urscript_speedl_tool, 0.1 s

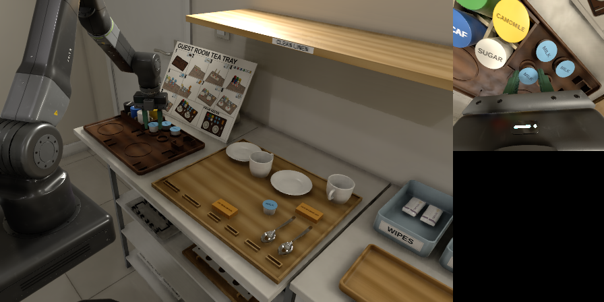R -244 553 1068, 0 100 0, 100 0 -2, 38. Base. Camera 1459, 2 52 85, 100 -4 0

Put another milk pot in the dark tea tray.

speedl(in_tool([0.012, -0.001, 0.031, 0.00, 0.00, 0.00]), a=5)
rq_move(179)
set_base([0.000, 0.000, 0.00])
